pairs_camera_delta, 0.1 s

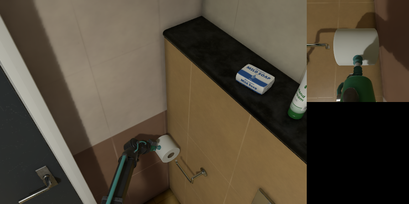R 31 239 1462, 67 14 73, -62 -43 65, 0. Camera 1996, -6 -68 -73

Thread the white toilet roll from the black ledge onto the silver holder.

position x=+3 y=+3 z=-2 rotation rx=-0.5 ry=+0.4 rz=-0.3
